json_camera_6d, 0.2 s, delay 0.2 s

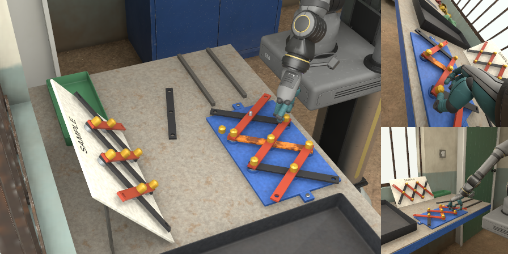R 224 -24 1233, -2 75 66, -52 56 -64, 15, tips 14 20 90, 14 59 92, 5 37 62. Base. Camera 830, 2 -75 -66
{"arm": {"position": [0.224, -0.024, 1.233], "rotation": [0.852, 0.358, -0.381, -0.523, 0.559, -0.644], "gripper": 0.015, "thumb": [0.014, 0.020, 0.090], "index": [0.014, 0.059, 0.092], "middle": [0.005, 0.037, 0.062]}, "base": [0.000, 0.000, 0.000]}

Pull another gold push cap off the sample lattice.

{"arm": {"position": [0.226, -0.017, 1.240], "rotation": [0.852, 0.356, -0.383, -0.523, 0.560, -0.642], "gripper": 0.015, "thumb": [0.014, 0.020, 0.091], "index": [0.014, 0.059, 0.092], "middle": [0.005, 0.037, 0.062]}, "base": [0.000, 0.000, 0.000]}
